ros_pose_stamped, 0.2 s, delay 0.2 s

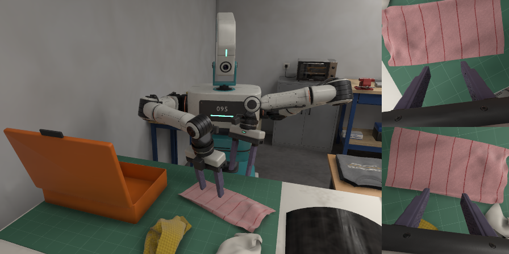R 497 0 98, -23 13 -97, 48 88 0, 64. L 344 91 99, 22 -12 -97, -48 -88 0, 63. Base. Camera 1317 96 629, -92 -19 -34, -19 98 -1
right_pose: {position: {x: 0.4969, y: 0.0002, z: 0.0984}, orientation: {x: -0.245, y: -0.961, z: -0.034, w: 0.127}}
right_gripper: {position: 0.0641}
left_pose: {position: {x: 0.3440, y: 0.0913, z: 0.0991}, orientation: {x: 0.960, y: -0.247, z: 0.124, w: 0.033}}
left_gripper: {position: 0.0629}
base: {forward: 0.0000, left: 0.0000, turn_left: 0.000}

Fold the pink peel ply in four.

right_pose: {position: {x: 0.4881, y: 0.0166, z: 0.0592}, orientation: {x: -0.245, y: -0.960, z: -0.033, w: 0.128}}
right_gripper: {position: 0.0541}
left_pose: {position: {x: 0.3485, y: 0.0927, z: 0.0709}, orientation: {x: 0.962, y: -0.242, z: 0.124, w: 0.032}}
left_gripper: {position: 0.0559}
base: {forward: 0.0000, left: -0.0001, turn_left: 0.000}
